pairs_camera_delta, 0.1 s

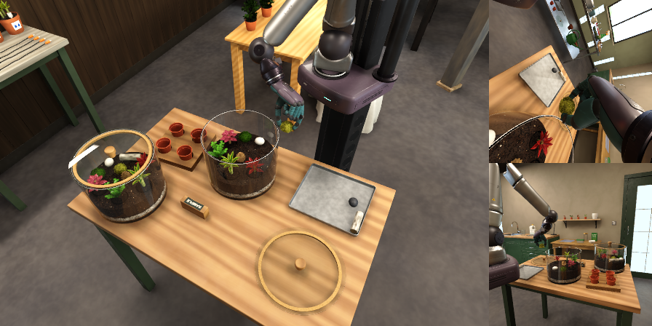R 135 -122 1006, -12 90 43, 92 26 -29, 20, tips 15 23 124, 15 71 125, 7 44 64, -10 41 58, -22 41 52. Base. Camera 930, -4 -66 -75

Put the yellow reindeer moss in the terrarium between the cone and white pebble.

position x=-57 y=-29 z=-10 rotation rx=+0.2 ry=+1.3 rz=+1.5 grip=-15 thumb thumb_x=+1 thumb_y=+9 thumb_z=-2 index index_x=+1 index_y=-8 index_z=-1 middle middle_x=+0 middle_y=+0 middle_z=+0 ring ring_x=+0 ring_y=+0 ring_z=+0 little little_x=+0 little_y=+0 little_z=+0 | base forward=+0 left=+0 turn_left=+0.0
